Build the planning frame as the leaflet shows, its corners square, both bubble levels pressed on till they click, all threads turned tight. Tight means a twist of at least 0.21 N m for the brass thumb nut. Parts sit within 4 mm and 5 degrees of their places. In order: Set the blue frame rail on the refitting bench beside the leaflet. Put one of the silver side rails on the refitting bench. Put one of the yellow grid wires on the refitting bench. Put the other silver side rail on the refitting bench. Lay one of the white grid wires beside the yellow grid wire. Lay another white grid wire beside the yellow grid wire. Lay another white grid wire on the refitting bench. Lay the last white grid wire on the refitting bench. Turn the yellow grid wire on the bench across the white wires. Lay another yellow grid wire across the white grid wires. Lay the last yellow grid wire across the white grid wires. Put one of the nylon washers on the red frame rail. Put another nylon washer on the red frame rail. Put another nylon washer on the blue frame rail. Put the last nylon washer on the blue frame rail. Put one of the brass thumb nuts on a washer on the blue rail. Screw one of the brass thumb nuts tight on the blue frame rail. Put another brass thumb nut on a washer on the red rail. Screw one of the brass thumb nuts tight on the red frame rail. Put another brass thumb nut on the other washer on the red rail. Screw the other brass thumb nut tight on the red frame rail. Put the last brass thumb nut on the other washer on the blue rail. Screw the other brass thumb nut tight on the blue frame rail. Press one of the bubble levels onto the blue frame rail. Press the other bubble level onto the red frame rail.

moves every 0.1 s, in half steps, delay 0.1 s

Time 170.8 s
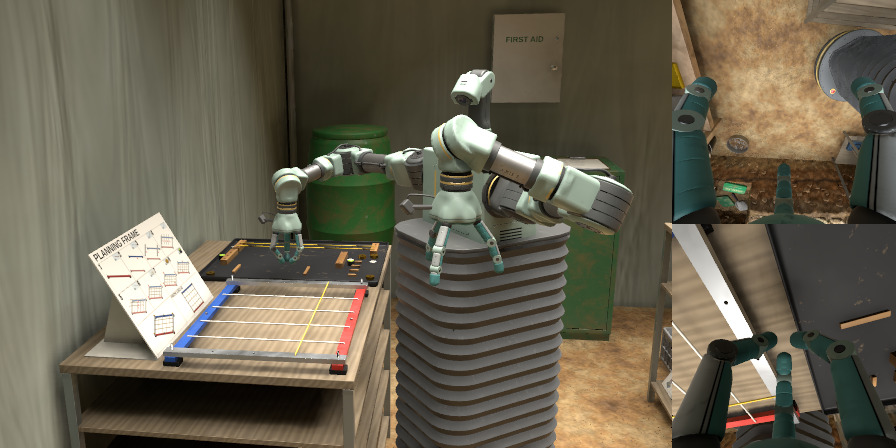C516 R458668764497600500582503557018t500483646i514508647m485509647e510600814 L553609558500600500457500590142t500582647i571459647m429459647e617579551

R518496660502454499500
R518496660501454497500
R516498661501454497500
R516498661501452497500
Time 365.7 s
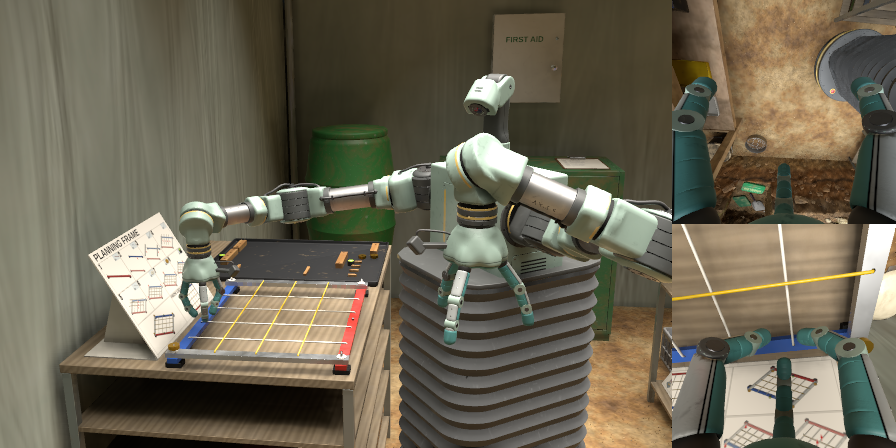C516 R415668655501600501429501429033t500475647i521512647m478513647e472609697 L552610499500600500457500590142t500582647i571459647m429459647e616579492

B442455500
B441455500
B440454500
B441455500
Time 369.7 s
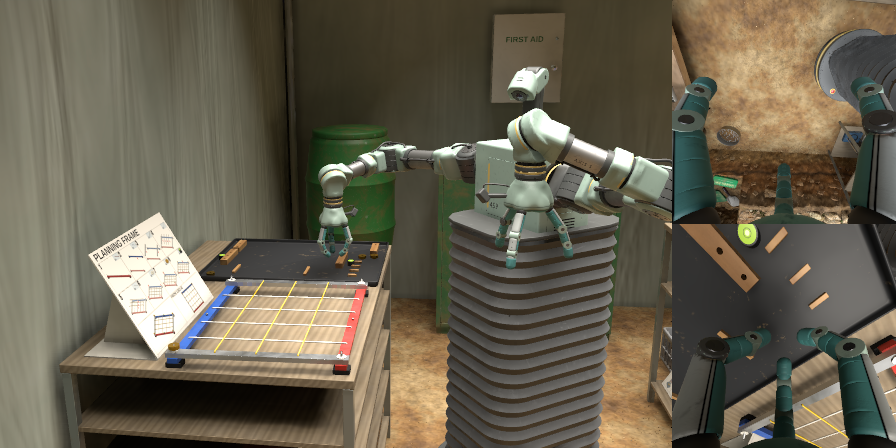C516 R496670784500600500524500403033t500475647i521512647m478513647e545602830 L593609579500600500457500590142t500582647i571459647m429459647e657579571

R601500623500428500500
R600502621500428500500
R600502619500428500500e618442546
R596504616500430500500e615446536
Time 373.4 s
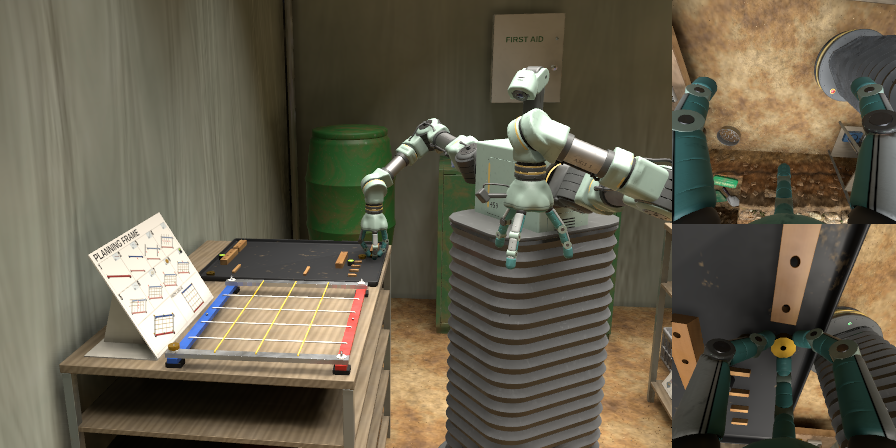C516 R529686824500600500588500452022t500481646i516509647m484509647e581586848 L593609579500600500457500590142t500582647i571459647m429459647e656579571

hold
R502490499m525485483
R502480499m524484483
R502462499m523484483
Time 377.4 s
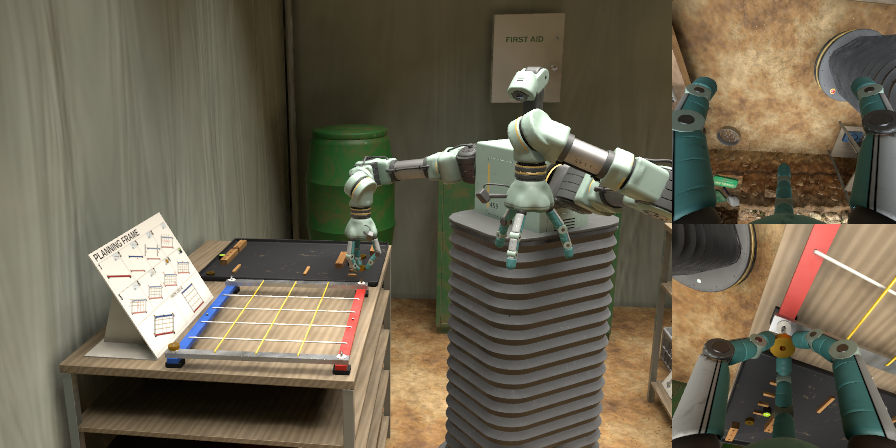C516 R515667737500600499403500526020t500481646i516509646m485508646e526611807 L593609579500600500457500590142t500582647i571459647m429459647e657579571

hold
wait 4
R501506504
R501514504i477485484m522482484
R501524504
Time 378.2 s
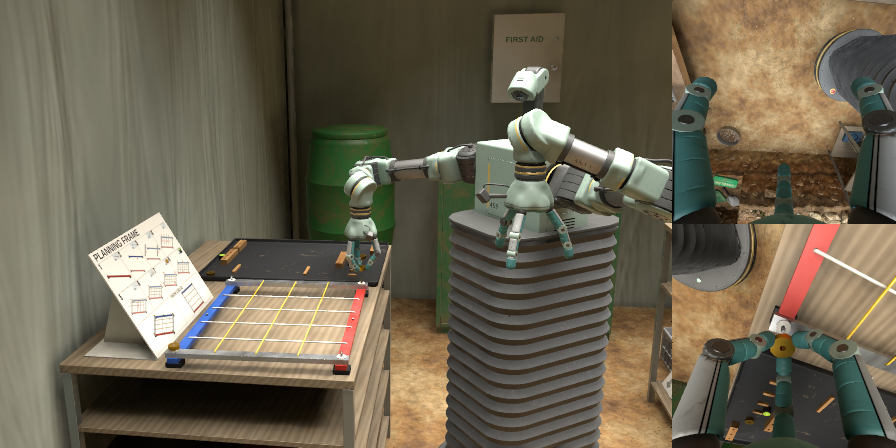C516 R515668737500600500403500526020t500481646i516509646m485508646e526611807 L593609579500600500457500590142t500582647i571459647m429459647e657579571

R501526504
R503526501
R503522501500494500500
R503516501500466500500
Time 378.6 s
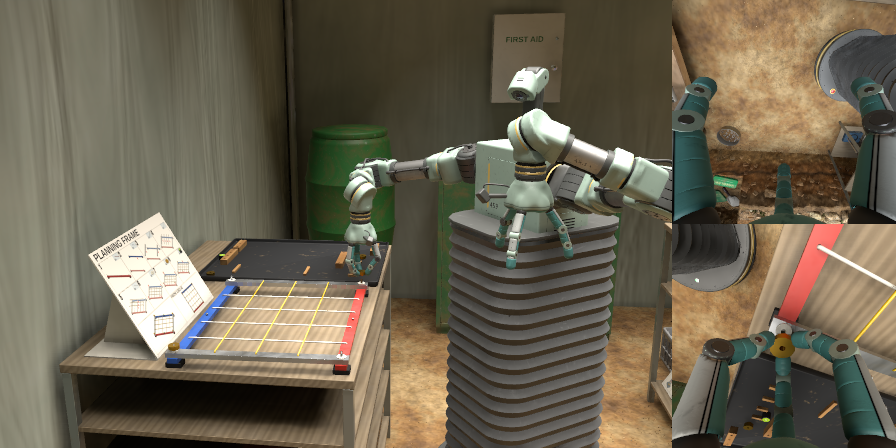C516 R515672738500600500403500526020t500481646i516508646m485508646e526612807 L593609579500600500457500590142t500582647i571459647m429459647e657579571

R500512500500434500500
R500510500500408500500
R500510500500398500500
R503510501500394500500
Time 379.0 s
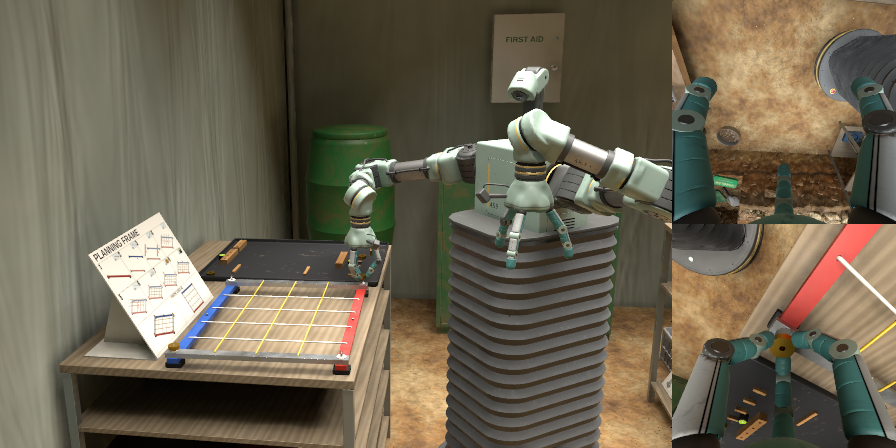C516 R515674738500600500400500498020t500480646i516508646m485508646e526612807 L593609579500600500457500590142t500582647i571459647m429459647e657579571

R503508501500400500500
R503506501500426500500
hold
hold
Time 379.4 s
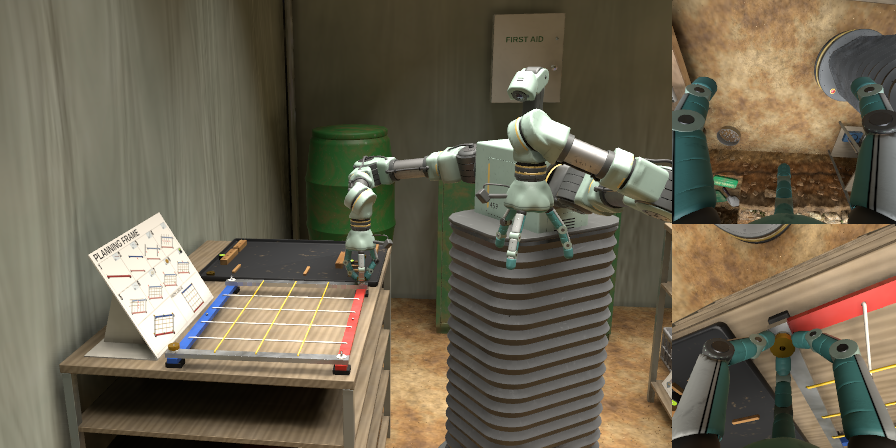C516 R515676737500600500416500446020t500481646i516509646m485508646e525610806 L593610579500600500457500590142t500582647i571459647m429459647e657579571

Rt500522488i478484485m523484484
hold
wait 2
Re497490499
Re494476494
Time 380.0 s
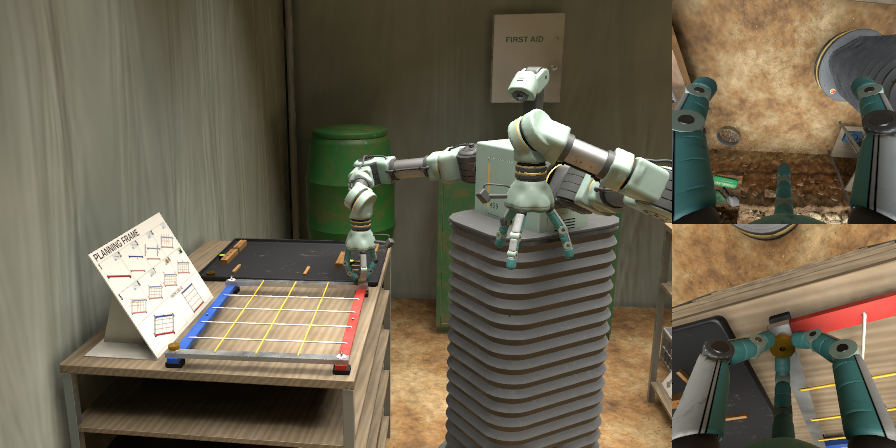C516 R515676737500600500420500441020t500481646i516508646m484507646e525609806 L593610579500600500457500590142t500582647i571459647m429459647e657579571

Rm524485483e491464492
R501500504498500501500e491460492
Re492458494
hold
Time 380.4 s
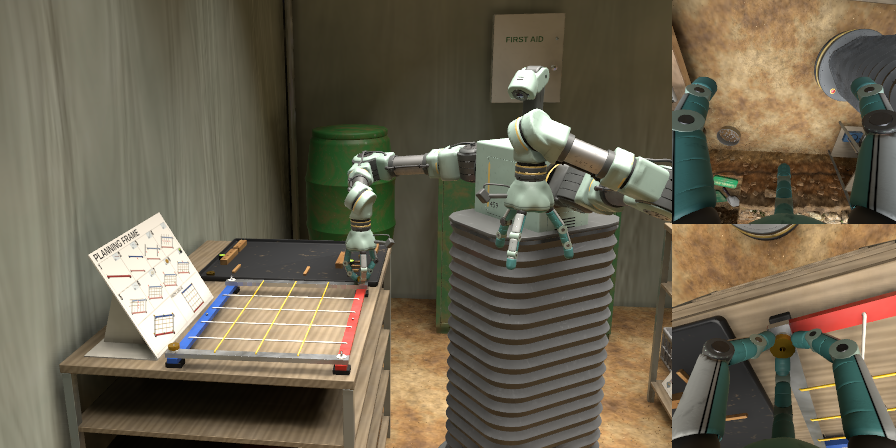C516 R515676737500600500420500440020t500481646i516508646m484508646e524605806 L593610579500600500457500590142t500582647i571459647m429459647e657578571

hold
hold
hold
hold
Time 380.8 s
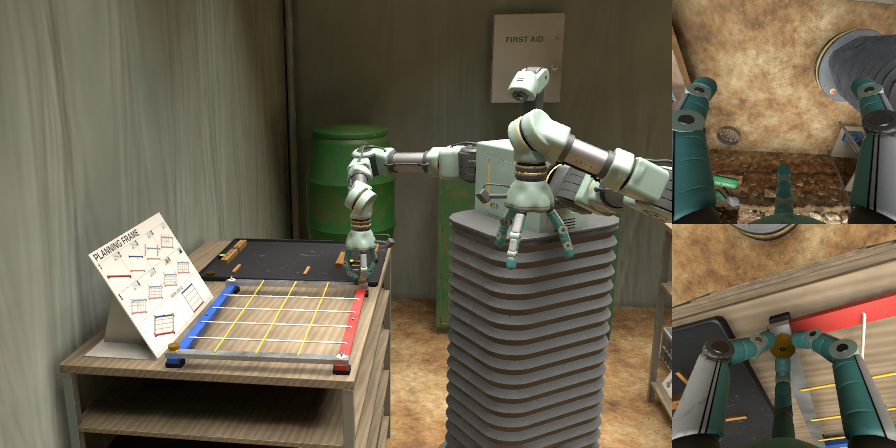C516 R515676737500600500420500440020t500481646i516508646m484508646e523601806 L593610579500600500457500590142t500582647i571459647m429459647e657579571

R499500504500548500500
R499502504500598500500
R500502506500640500500
R502502506500654500500
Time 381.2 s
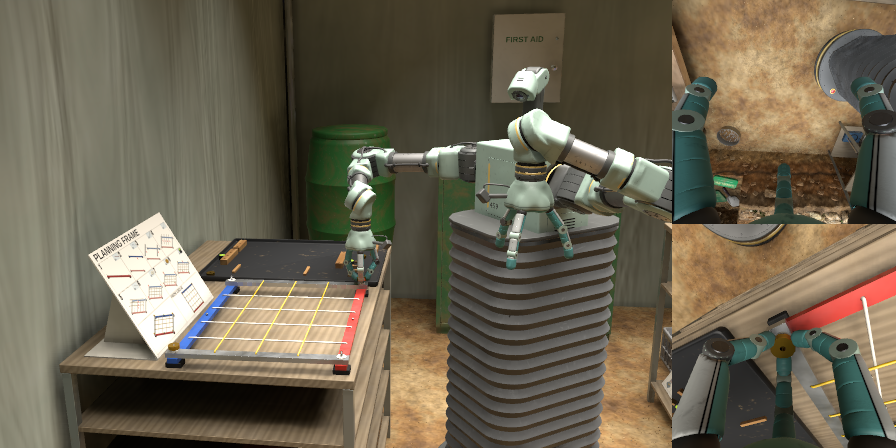C516 R515676737500600500406500466020t500481646i517507646m485509646e524602806 L593610579500600500457500590142t500582647i571459647m429459647e657579571

R502502506500658500500i476486485m522483484
R502502506500660500500
R504502505500660500500
R504502505500660500500
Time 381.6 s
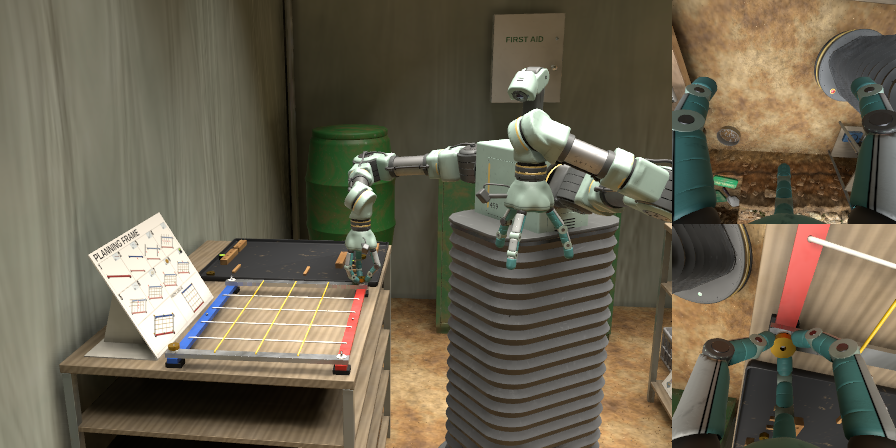C516 R515677738500600500413500549020t500481646i516508646m486509645e525606807 L593610579500600500457500590142t500582647i571459647m429459647e657579571

R504502505500660500500
R504502505500660500500
R505502503500660500500
R505502503500660500500i476487485m520482485
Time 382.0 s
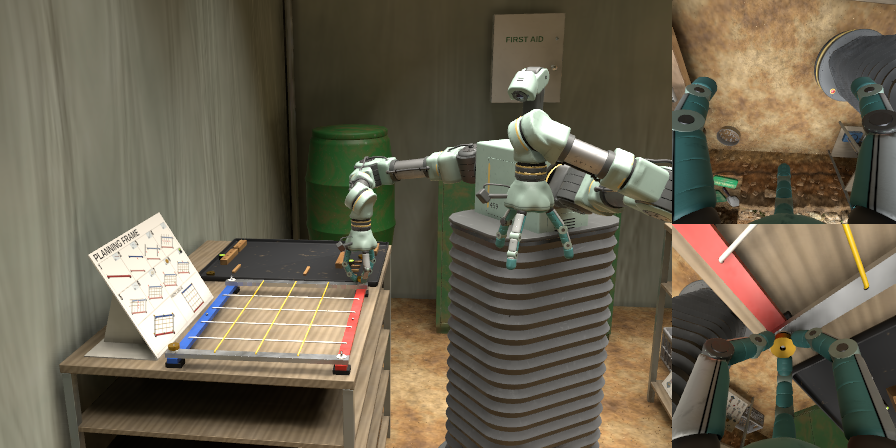C516 R515677738500600500482500598020t500481646i517508646m486509645e526611807 L593610579500600500457500590142t500582647i571459647m429459647e657579571

R505502503500660500500
R505502503500660500500
R504500501500660500500
R504502501500660500500
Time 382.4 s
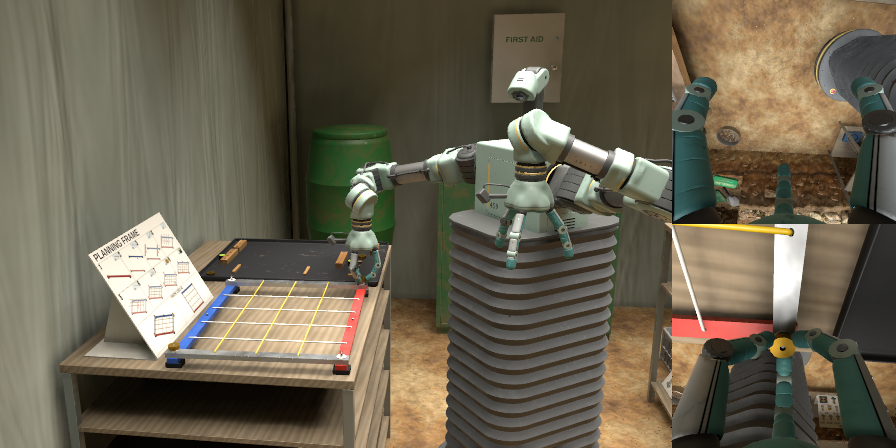C516 R515677738500600500564500577020t500481646i516508646m485509645e527616807 L593610579500600500457500590142t500582647i571459647m429459647e657579571

R504502501499660498500
R504502501499660498500
R502502499499660498500
R502502499500660500500
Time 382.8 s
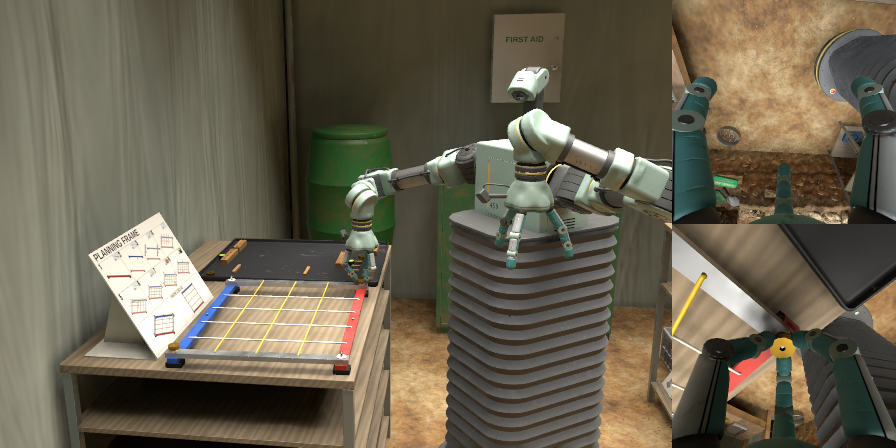C516 R516677737500600500600500500020t500481646i516508646m485508645e528621807 L593610579500600500457500590142t500582647i571459647m429459647e657579571

R502500499500660500500
R500500500500660500500
R500502500499660498500
R500502500499660498500
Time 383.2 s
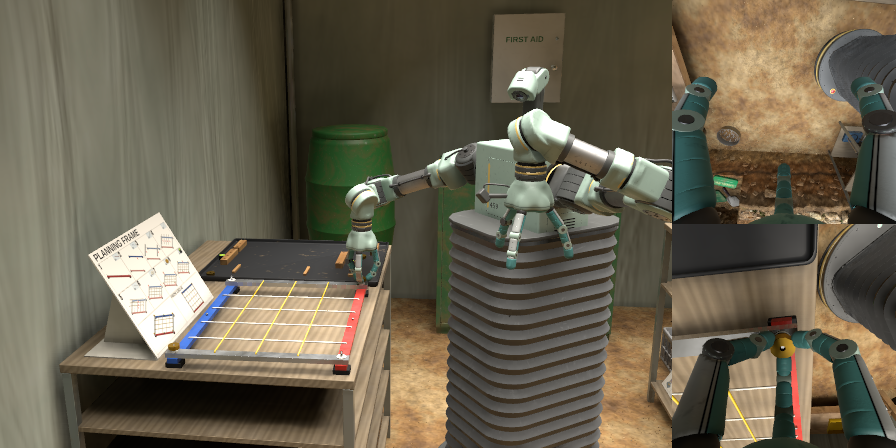C516 R515677737500600500564500423020t500481646i516508646m485508646e530627805 L593609579500600500457500590142t500582647i571459647m429459647e657579571

R501502502500658500500
R501502502500650500500e511534488
R501500502500612500500
R501500502500566500500
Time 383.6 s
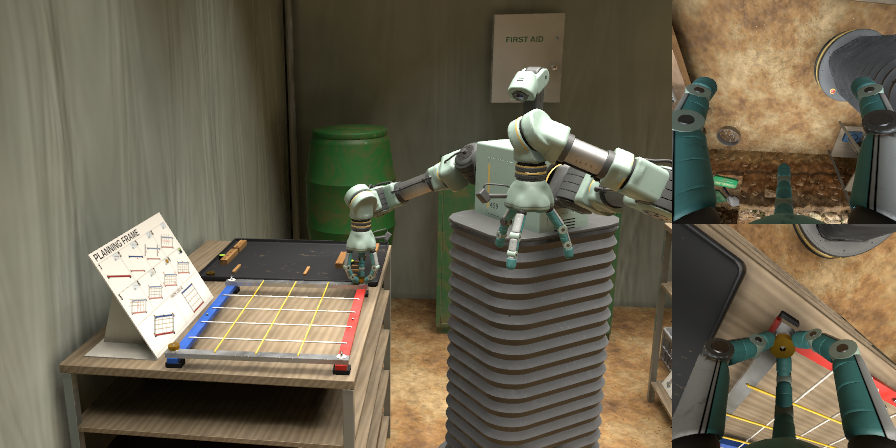C516 R515677737500600500485500401020t500481646i516509646m485509646e532634803 L593610579500600500457500590142t500582647i571459647m429459647e657579571

hold
hold
Rm521481485
hold
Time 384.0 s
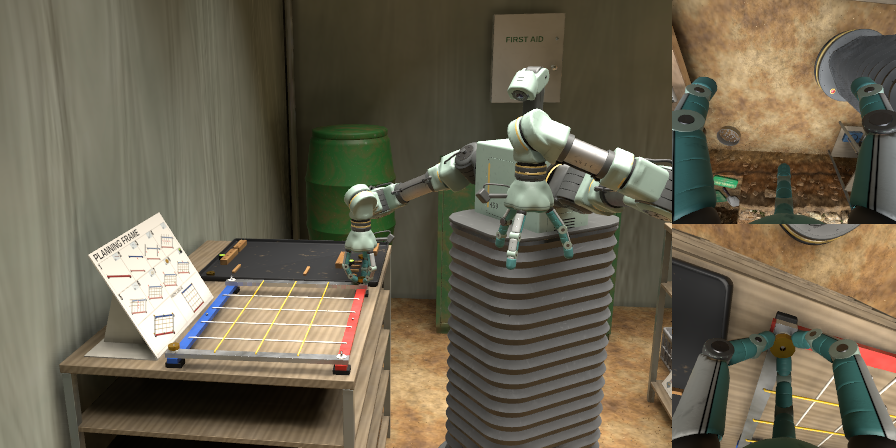C516 R515677737500600500466500406020t500481646i516509646m485509646e532635803 L593610579500600500457500590142t500582647i571459647m429459647e657579571

Rt500513494i487492493m512489493
R501498502t500501499i499499499m502499499
R501496504t500499500i501501500m500501500e497492503
R501494504t500498500i502501500m498501500e495488504
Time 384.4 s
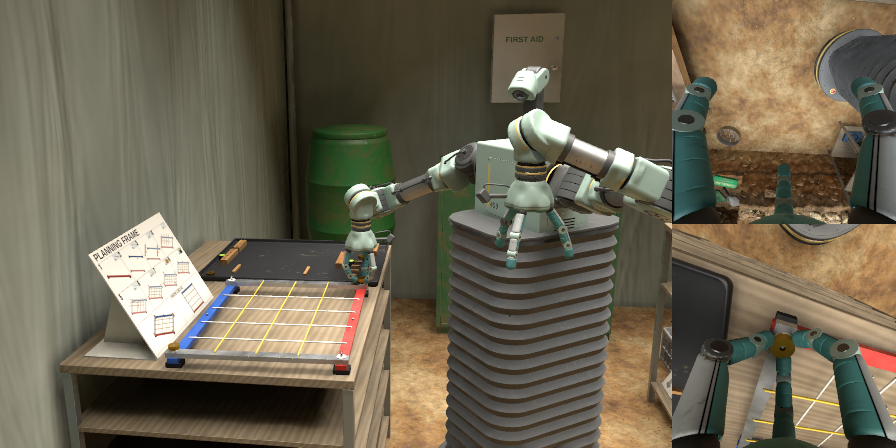C516 R515677737500600500466500406024t500479646i517509646m484509646e532635803 L593610579500600500457500590142t500582647i571459647m429459647e657579571

R501494504500478500500t500497500i502502500m497501500e489468510
R503494501498432501500t500495500i504503500m495502500e483448512
R503496501498386501500t500497500i504503500m495503500
R503496501500356500500t500498500
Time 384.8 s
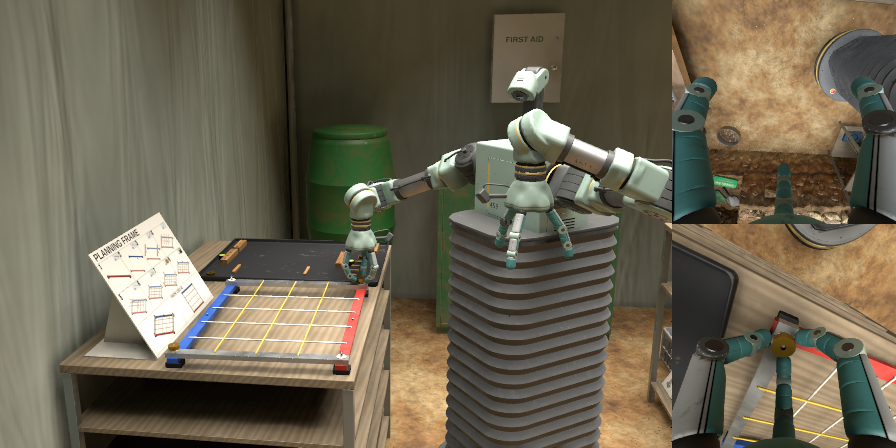C516 R515676737500600500485500401031t500475646i520512646m480511646e531631804 L593609579500600500457500590142t500582647i571459647m429459647e657579571

R505498503500344500500
R503498503500342500500
R503498503500340500500t500499501
R501498504500340500500
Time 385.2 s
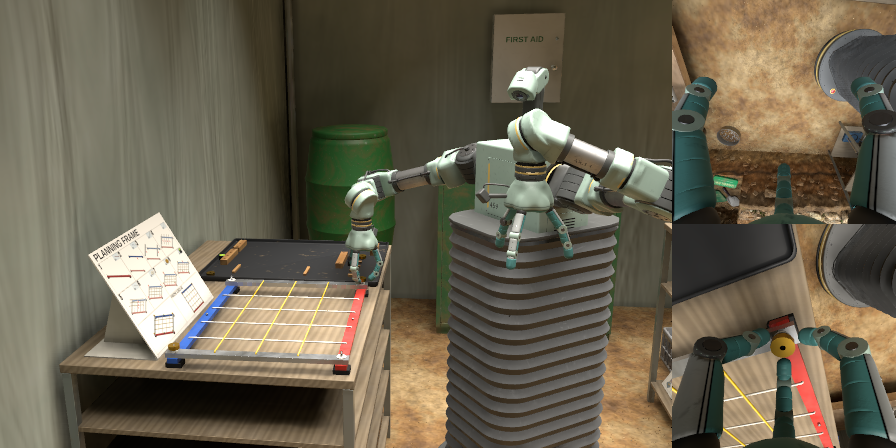C516 R515676737500600500564500423036t500474646i523513646m477513646e528622806 L593609579500600500457500590142t500582647i571459647m429459647e657579571

R503498501500340500500
R503498501500340500500
R501498504500340500500
R501498504500340500500
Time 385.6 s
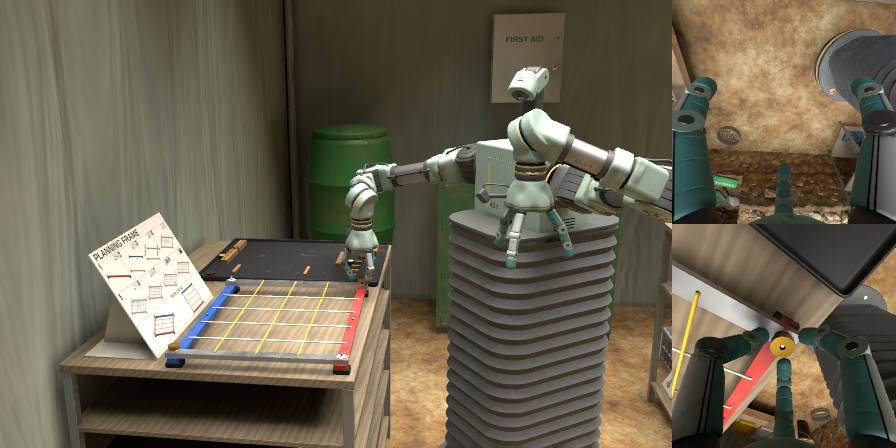C516 R515676737500600500600500502037t500473647i523513646m477513646e527617807 L593609579500600500457500590142t500582647i571459647m429459647e657579571

R501498504500340500500
R501498502500340500500
R499498503500340500500
R501498502500340500500
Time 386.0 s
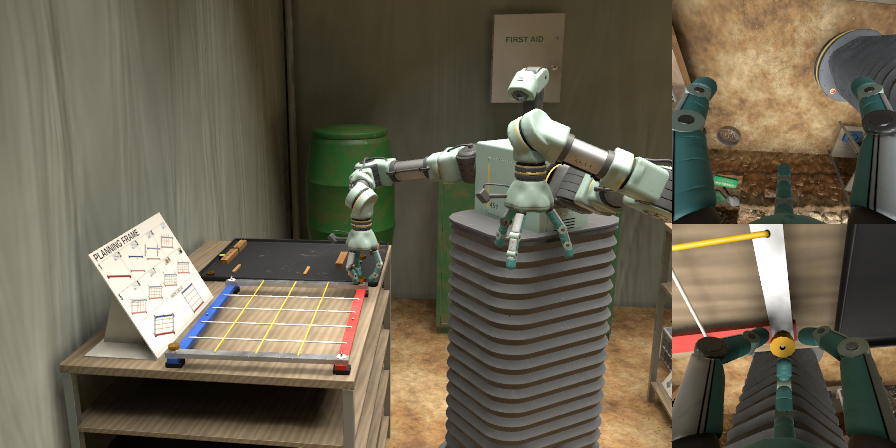C516 R515676738500600500552500585037t500473647i523513646m477513646e526610807 L593609579500600500457500590142t500582647i571459647m429459647e657579571

R501498502500340500500
R501498502500340500500
R498498501500340500500
R500498500500340500500
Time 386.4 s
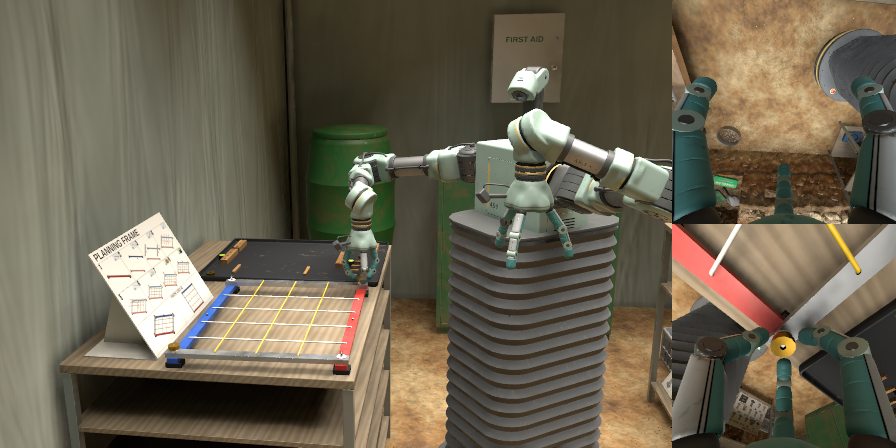C516 R515676738500600500477500597037t500473647i523513646m477513646e525607807 L593609579500600500457500590142t500582647i571459647m429459647e657579571

R500498500500340500500t500506500i496498500m504498500
R500500500500338500500
R500500500500338500500t500506500i496498500m504498500e491466490
R500498500500340500500t500505500i496497500m504497500
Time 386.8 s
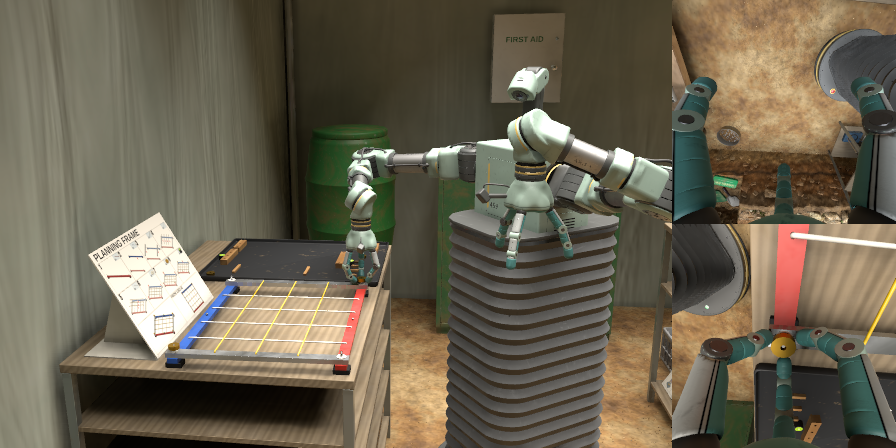C516 R515676738500600500410500543029t500478647i520512647m480512646e524603806 L593609579500600500457500590142t500582647i571459647m429459647e657579571

R503498501500362500500t500501499i496497500m504497500
R501496502500410500500t500503498i498499499m501499499
R501498504500478500500t500509496i493496496m508496496
R501498502500554500500t500513495i488493493m513494493
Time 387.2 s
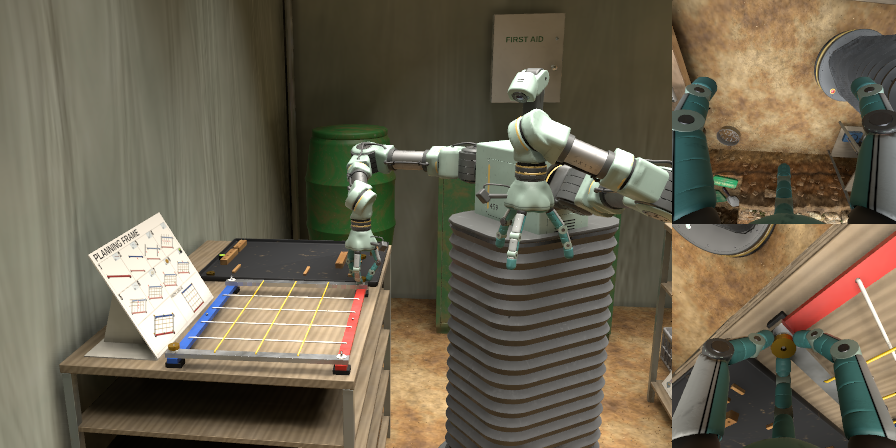C516 R515677737500600500403500475024t500479647i517510646m482509646e523598805 L593610579500600500457500590142t500582647i571459647m429459647e657579571

R501498502500612500500
R501498502500644500500i488492493m512494494
R499498503500656500500i488493494m511494495
R501498504500660500500t500512495i487492493m513493494
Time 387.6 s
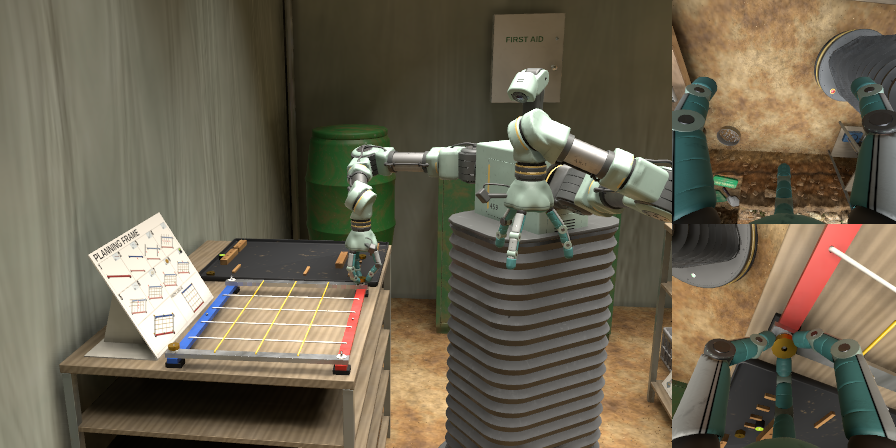C516 R515677738500600500405500531022t500481646i517509646m484509646e523600805 L593609579500600500457500590142t500582647i571459647m429459647e657579571

R501498504500662500500t500514494i485491492m514492492
R501498504501662502500t500515493i483490490m516491491
R501498504501662502500
R501496504501660502500
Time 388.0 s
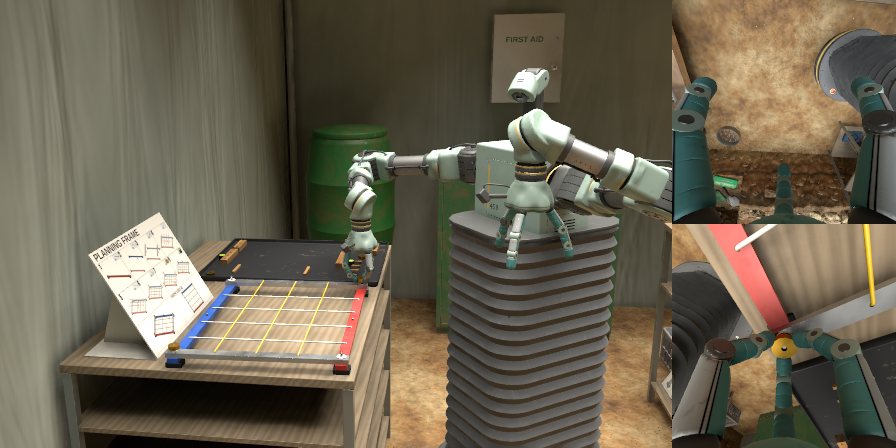C516 R515677738500600500464500593021t500481646i517509646m485509645e524605806 L593610579500600500457500590142t500582647i571459647m429459647e657579571

R501496504500660500500i483491490
R501498504500660500500
R503498503500662500500
R503496503500662500500
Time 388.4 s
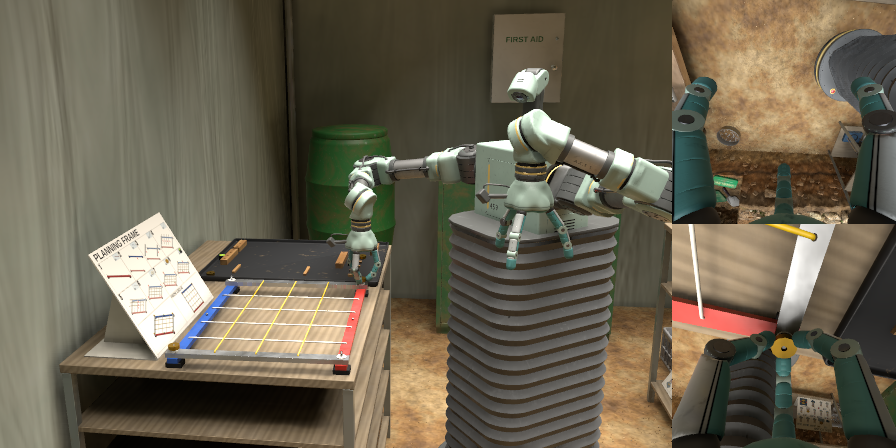C516 R515677737500600500550500587021t500481646i516509645m484508646e525610807 L593610579500600500457500590142t500582647i571459647m429459647e657579571

R503496503500662500500
R503498503500660500500
R505498503500660500500
R504498501500660500500
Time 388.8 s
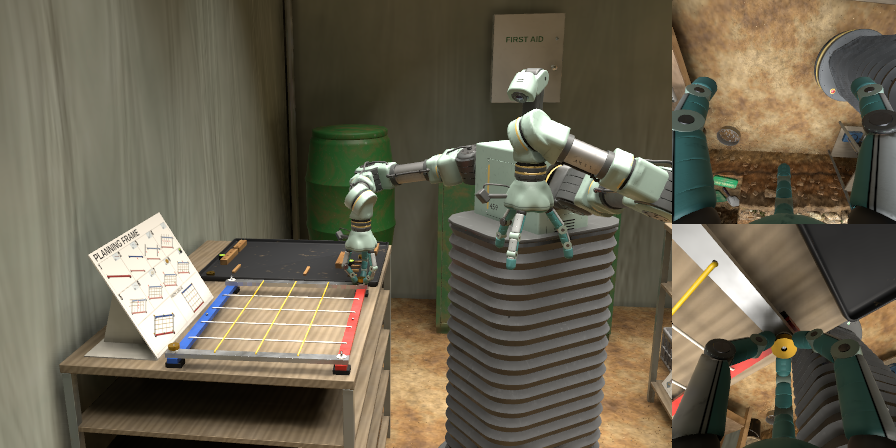C516 R515677737500600500599500515021t500481646i516509645m484508646e526615807 L593610579500600500457500590142t500582647i571459647m429459647e657579571

R504496501499662498500
R504496501499662498500
R503496501499662498500
R503498501502660499500
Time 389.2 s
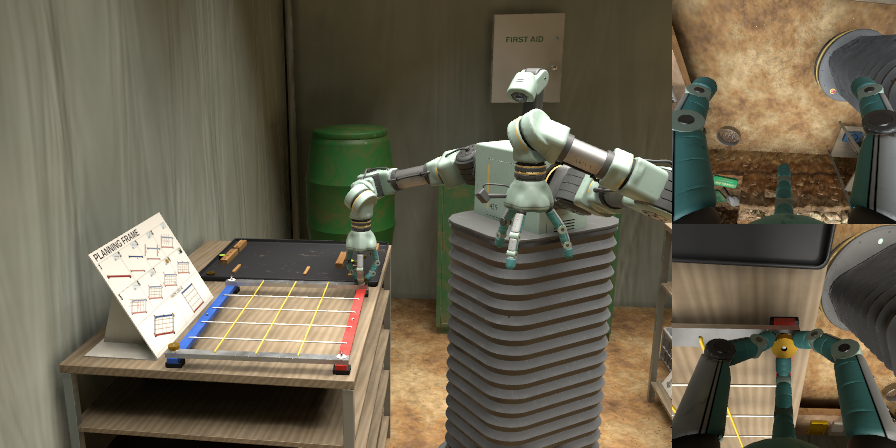C516 R515677737500600500574500432021t500481646i516509645m484508646e528621807 L593609579500600500457500590142t500582647i571459647m429459647e657579571

R503498501500660500500i484490491m517493491
R503498501500660500500
R503496501500660500500
R502496499500660500500
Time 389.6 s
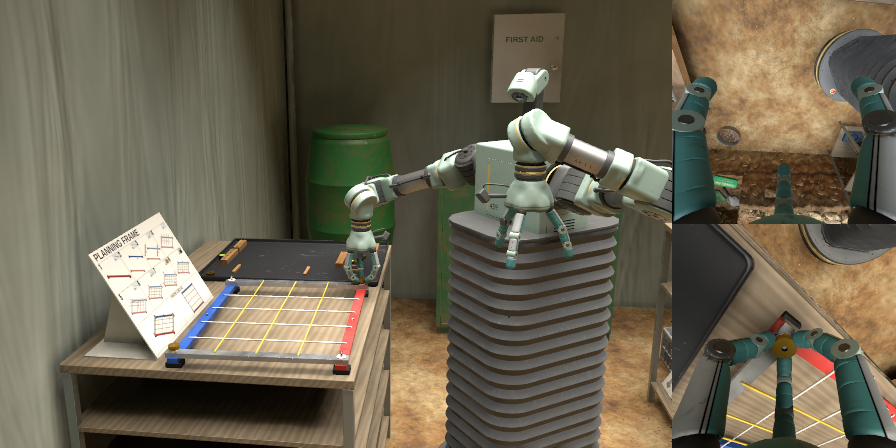C516 R515677738500600500494500400021t500481646i517509646m485509646e529627806 L593609579500600500457500590142t500582647i571459647m429459647e657579571

R500498500500638500500
R500498500498592501500
R500496500498546501500
hold
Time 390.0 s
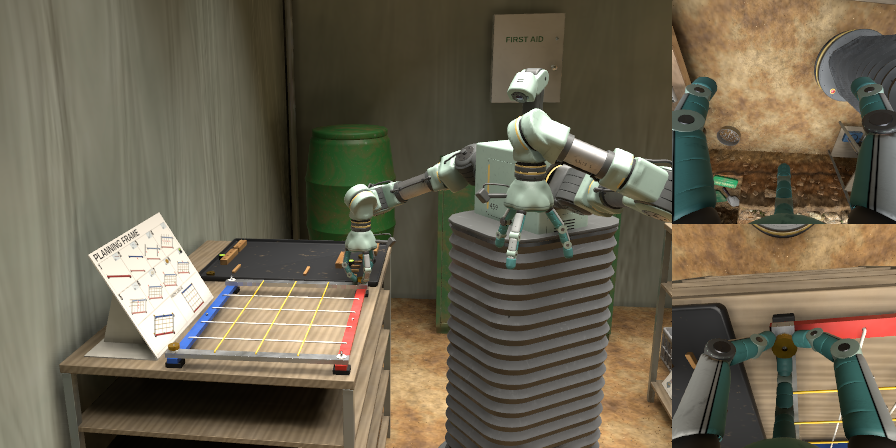C516 R515677738500600500431500428021t500481646i517509646m485510646e531633804 L593609579500600500457500590142t500582647i571459647m429459647e657579572

hold
Ri482491490m515491491
Rt500512495i486493493m512492493
R502496499t500505498i494497498m505497498
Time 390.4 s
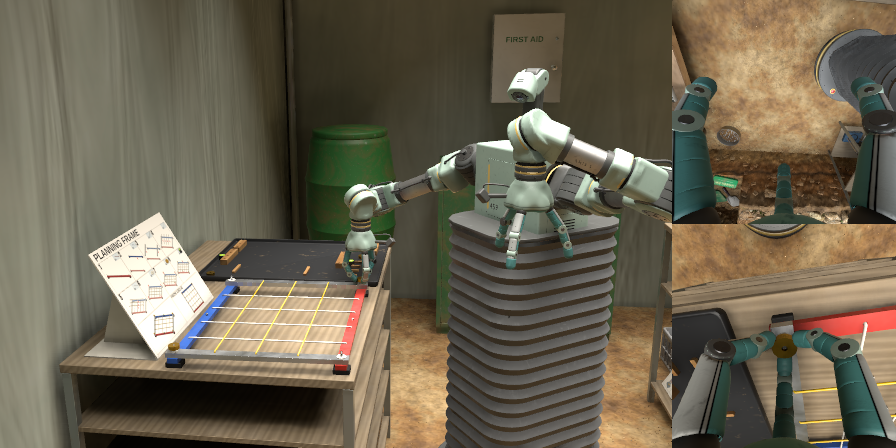C516 R515677738500600500428500431021t500481646i517509646m485509646e532634804 L593609579500600500457500590142t500582647i571459647m429459647e657579571

Rt500499500i501500500m500501500
R503494501t500498500i502501500m499502500
R503494503500494500500t500497500i503501500m498502500
R503494503500458500500t500497500i504502500m497502500
R501496502500412500500t500496500m496503500
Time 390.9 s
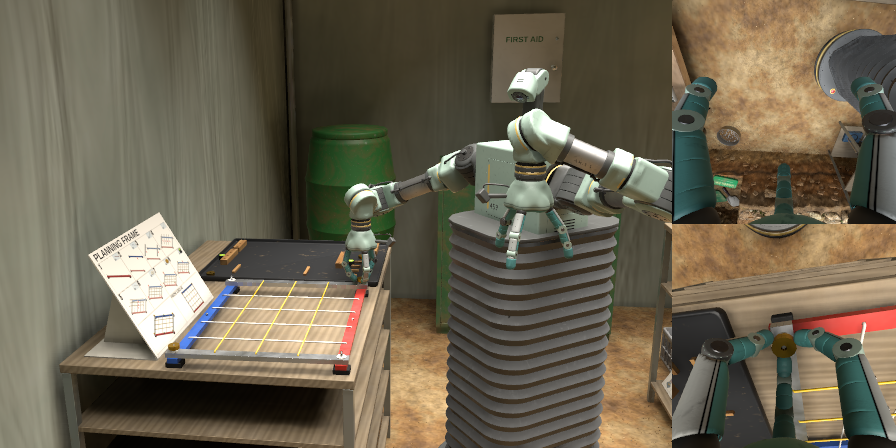C516 R515676737500600500428500430026t500478647i519510646m482511646e532633804 L593609579500600500457500590142t500582647i571459647m429459647e657579571

R501498502500374500500i503502500m496502500
R500498500500356500500
R503498501500352500500i501502500
R501498502500350500500
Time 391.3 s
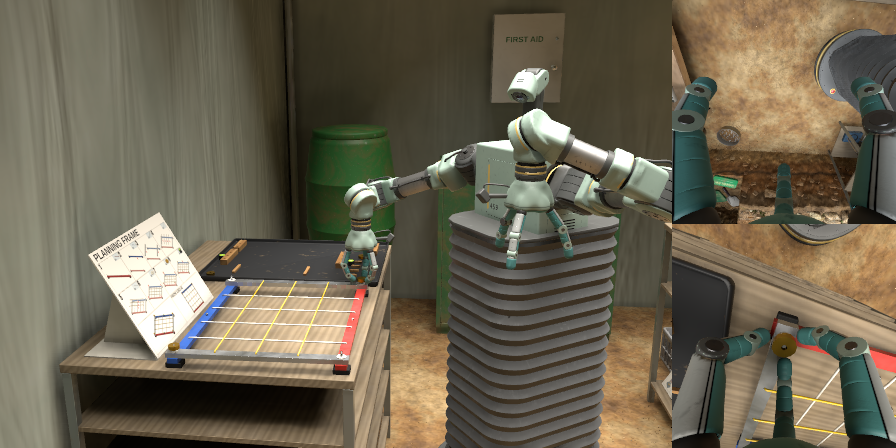C516 R515676737500600500477500403035t500474647i523512646m478513646e530628805 L593609579500600500457500590142t500582647i571459647m429459647e657579571

R503498501500350500500
R502498499500350500500
R503498501500350500500
R503498501500350500500
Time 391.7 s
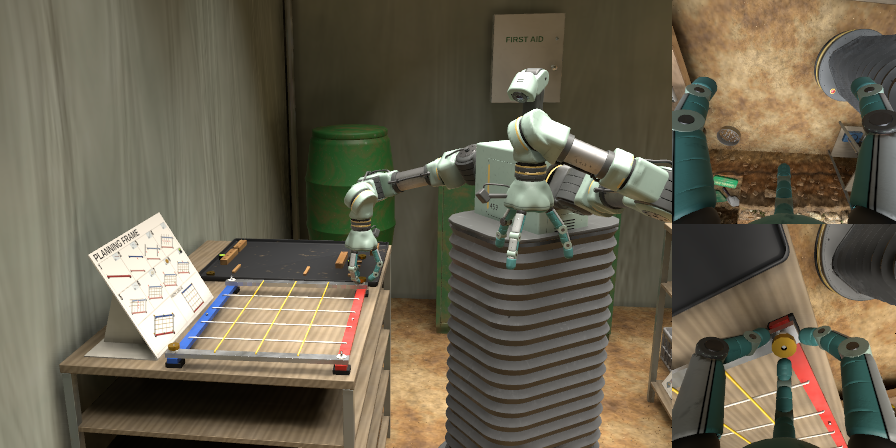C516 R515676737500600500565500424036t500474647i523513646m478513646e528621806 L593609579500600500457500590142t500582647i571459647m429459647e657579571

R503498501500350500500
R503498501500350500500
R503498501500350500500
R503498501500350500500
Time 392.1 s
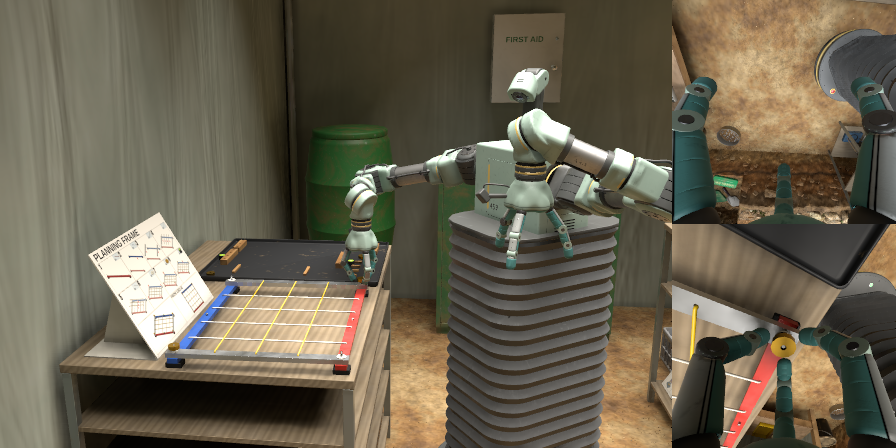C516 R515676737500600501599500487036t500474647i523513646m478513646e527617807 L593609579500600500457500590142t500582647i571459647m429459647e657579571

R501498502500350500500
R501498502500350500500
R501498504500350500500
R503498503499350498500
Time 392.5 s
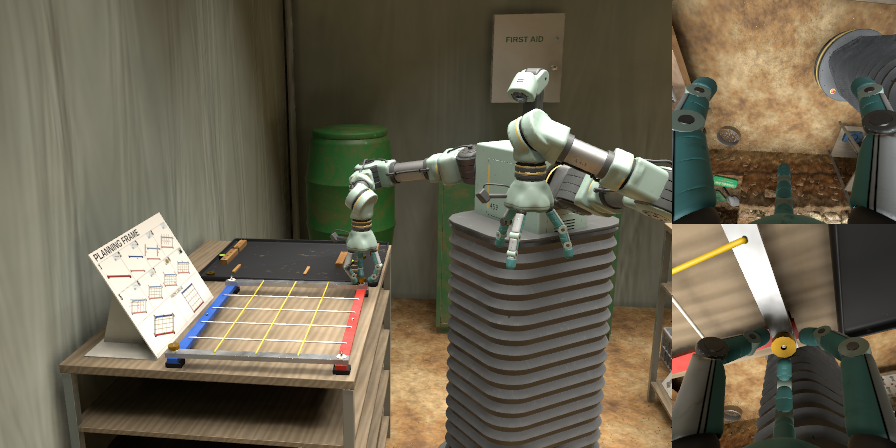C516 R515677737500600501576500565036t500474647i523513646m478513646e525612807 L593609579500600500457500590142t500582647i571459647m429459647e657579571

R503498503500350500500
R503498501500350500500
R501498502500350500500
R501498502500348500500
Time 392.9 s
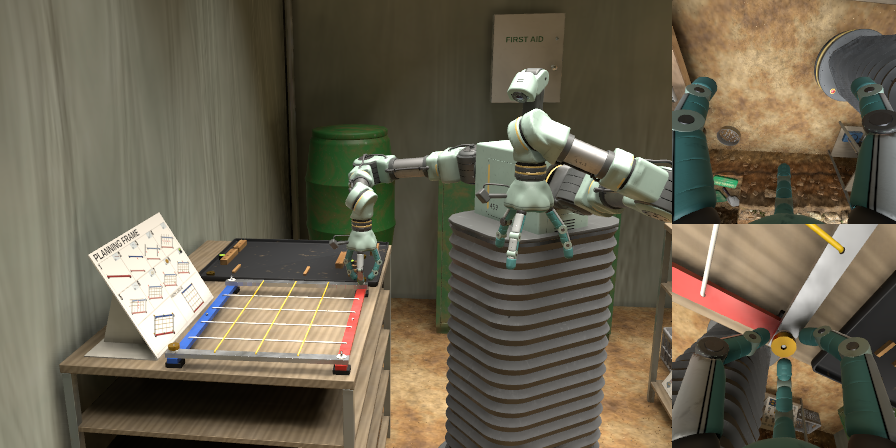C516 R516677738500600500504500600036t500474647i523513646m478513646e525608807 L593609579500600500457500590142t500582647i571459647m429459647e657579571

R501498502499348498500e493470492
R501498502500350500500t500504499i498499500m502498500
R501498502500350500500t500506499i492495500m503498500
R501498502500350500500t500505500
